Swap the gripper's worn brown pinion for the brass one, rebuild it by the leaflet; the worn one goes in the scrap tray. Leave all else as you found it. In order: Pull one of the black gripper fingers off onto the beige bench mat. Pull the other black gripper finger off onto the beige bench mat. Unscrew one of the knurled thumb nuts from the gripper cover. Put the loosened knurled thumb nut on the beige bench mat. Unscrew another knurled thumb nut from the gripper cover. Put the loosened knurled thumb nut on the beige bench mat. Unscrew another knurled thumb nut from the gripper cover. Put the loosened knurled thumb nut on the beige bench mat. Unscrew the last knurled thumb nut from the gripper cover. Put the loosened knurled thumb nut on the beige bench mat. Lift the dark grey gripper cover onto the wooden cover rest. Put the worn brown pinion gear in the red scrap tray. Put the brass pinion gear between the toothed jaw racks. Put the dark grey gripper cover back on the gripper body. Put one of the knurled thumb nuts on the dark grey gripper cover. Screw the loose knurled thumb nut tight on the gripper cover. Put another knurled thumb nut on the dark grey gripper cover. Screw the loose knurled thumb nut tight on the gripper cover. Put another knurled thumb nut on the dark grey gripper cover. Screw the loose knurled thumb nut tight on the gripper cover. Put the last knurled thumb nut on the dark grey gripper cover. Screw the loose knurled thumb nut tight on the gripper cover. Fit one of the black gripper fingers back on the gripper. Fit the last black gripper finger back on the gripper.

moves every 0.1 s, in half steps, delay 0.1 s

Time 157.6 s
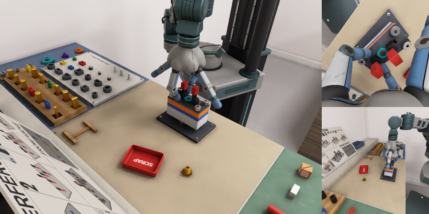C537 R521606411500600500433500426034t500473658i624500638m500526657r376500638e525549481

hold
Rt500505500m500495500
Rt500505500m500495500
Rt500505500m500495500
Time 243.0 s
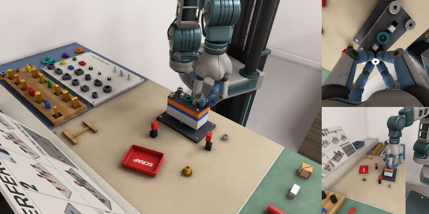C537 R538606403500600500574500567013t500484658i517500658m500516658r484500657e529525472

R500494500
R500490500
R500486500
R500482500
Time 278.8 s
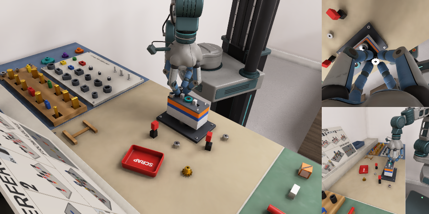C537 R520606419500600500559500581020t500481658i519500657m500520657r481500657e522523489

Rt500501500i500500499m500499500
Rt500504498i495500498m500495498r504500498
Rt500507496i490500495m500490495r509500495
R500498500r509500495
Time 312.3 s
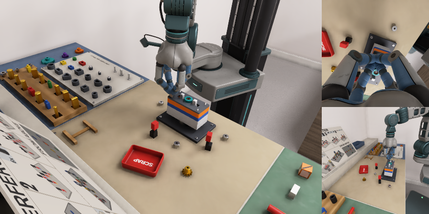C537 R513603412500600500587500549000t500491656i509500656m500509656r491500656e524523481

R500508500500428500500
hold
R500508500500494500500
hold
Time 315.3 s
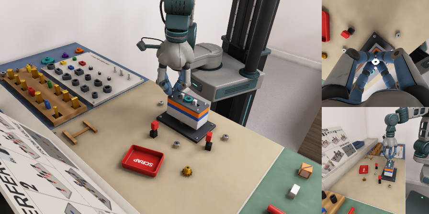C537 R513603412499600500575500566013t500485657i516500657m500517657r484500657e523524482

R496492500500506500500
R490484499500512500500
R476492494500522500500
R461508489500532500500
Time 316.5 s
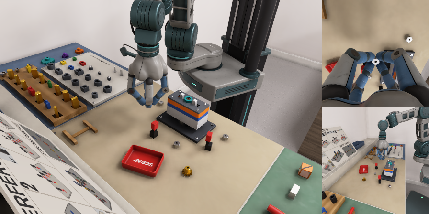C537 R493612407500600500600500507013t500485657i516500657m500517657r484500657e518526471

R498562500500548500500
R498564502498548502500
R500552500498532502500
R502536500t500504498i493501496m500492496r506501497
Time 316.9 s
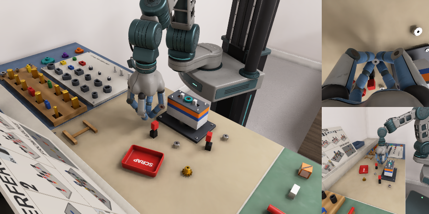C537 R492625406500600501596500474013t500485657i516500657m500517657r484500657e517527466

R500518500500502500500t500501500i498500499m500497499r502500499
R500506500t500499500i501500500m500501500r499500500
Rt500497500i503500500m500504500r497500500
Rt500496500i505500500m500505500r496500500
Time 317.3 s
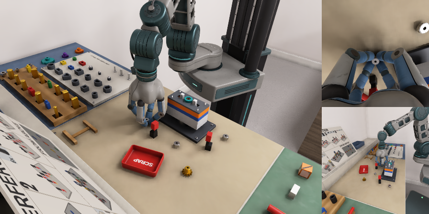C537 R493630406500600500595501468015t500483658i517500657m500517658r483500657e516528464

Rr496500500
Rt500498500i502500500m500503500r498500500
hold
hold
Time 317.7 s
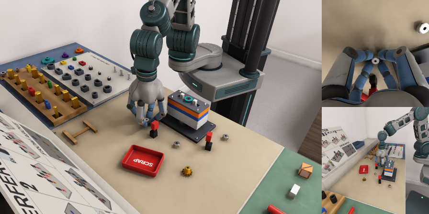C537 R493630406500600500595501468023t500480657i522500657m500522657r479500657e516528464

hold
R500484500t500499500
R498468500t500495500i504500500m500503500r496500500
R490466499500498500500
R478476493500496500500m500503500r496500500
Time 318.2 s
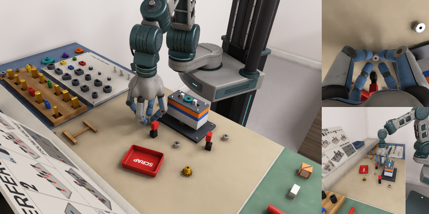C537 R492625406499600500595501469028t500477657i523500657m500523657r477500657e517527465

R455482487500490500500
R435484482500486500500
R412486476500484500500
R398488471500482500500
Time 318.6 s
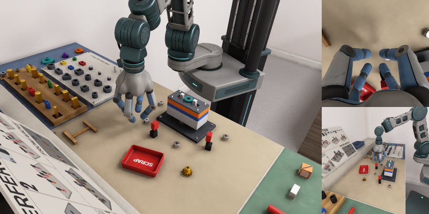C537 R482621403500600500597500476032t500475657i525500657m500525657r475500657e513529464

R392490469500480500500
R392490469500480500500
R394490471500480500500
R400492471498482502500
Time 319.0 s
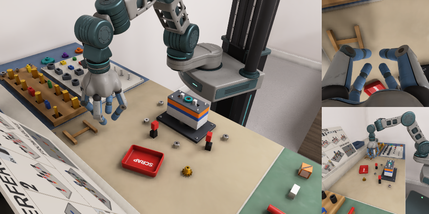C537 R459619397500600501600500491032t500474657i525500657m500525657r475500657e501537455

R416496476498484502500
R437502480498488502500
R461512487498492502500
R480518493
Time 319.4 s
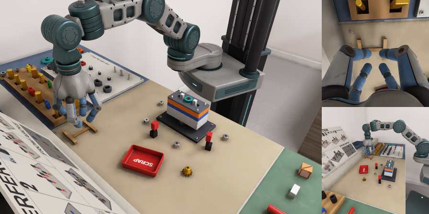C537 R442619393500600500600500501032t500474657i525500657m500525657r475500657e490550448

R492512497
hold
R500500498500498500500
hold
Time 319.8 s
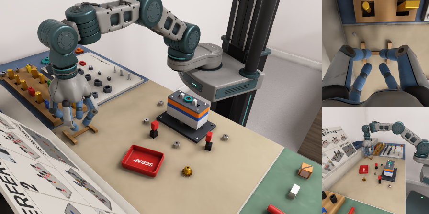C537 R441621392500600500600500502032t500474657i525500657m500525657r475500657e488553446

R502500500500500500500
hold
hold
R500510500
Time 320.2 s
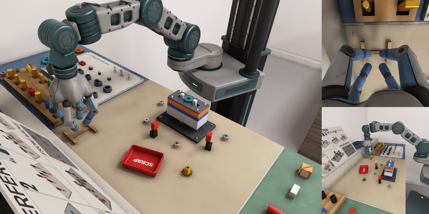C537 R441621392500600500600500503032t500474657i525500657m500525657r475500657e488553446

R502522502
R502530502
R502532500
R500528500
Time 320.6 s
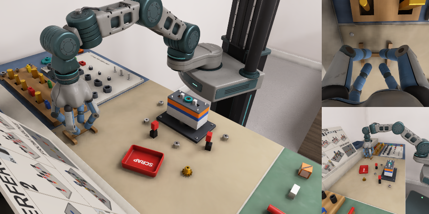C537 R441625392500600500600500503032t500474657i525500657m500525657r475500657e488553446

R502522502
R508512501
R514504501
R518500501
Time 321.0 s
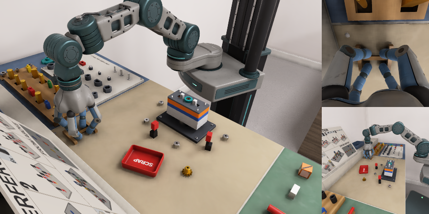C537 R442630392500600500600500503032t500474657i525500657m500525657r475500657e488553447

R520500501
R522500501
R522500501
R520498501
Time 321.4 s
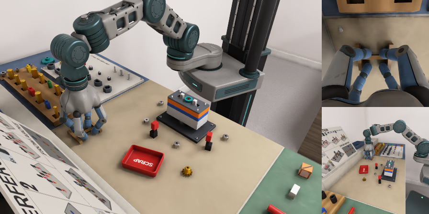C537 R447630392500600500600500503032t500474658i525500657m500525657r475500657e491550447

R518498501
R508496499
R498496500
hold
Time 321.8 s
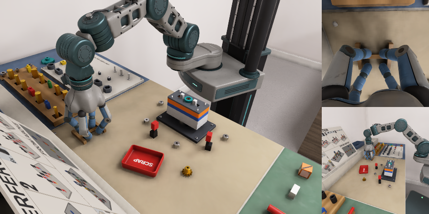C537 R449629392500600500600500503032t500474658i525500657m500525657r475500657e492548448

R498498500
hold
hold
R500484500t500494500i506500500m500506500r494500500
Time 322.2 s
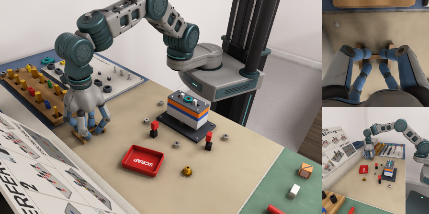C537 R449629392500600500600500503032t500474658i525500657m500525657r475500657e492548448

R502466502500502500500t500482500i518500500m500518500r482500500
R510454503500508500500t500472500i529500500m500529500r471500500
R520452505500512500500t500466500i536500500m500536500r464500500
R535456508500514500500t500466500i536500500m500536500r464500500
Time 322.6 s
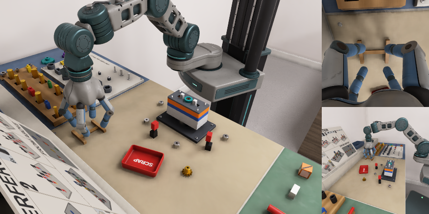C537 R450622393500600500600500499076t500451658i546500658m500547658r453500658e493546449

R549462509500516500500
R565466512500520500500t500489499
R579470515502522498500
R590470520502524498500
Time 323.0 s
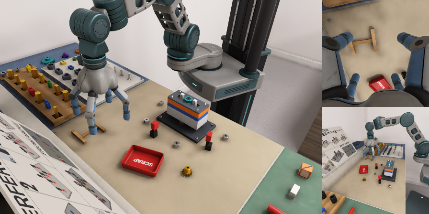C537 R462614395499600499599501486133t500424658i576500658m500576658r424500658e501539454

R598472520500526498500
R604472519500528500500
R604470521502528500500
R604470521502526498500
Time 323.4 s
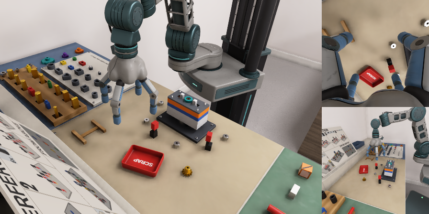C537 R483608399499600499594501467134t500423657i577500658m500577658r423500658e513530462

R604472521502526498500
R604472519502528498500
R604472519502528498500
R597474518502526498500
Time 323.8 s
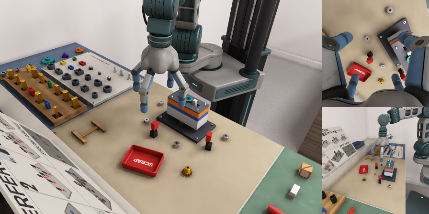C537 R504602403499600500586501448134t500423657i577500658m500577658r423500658e524525470

R589476518500522498500
R573484515500518498500
R557492510502514498500
R536506506502510500500
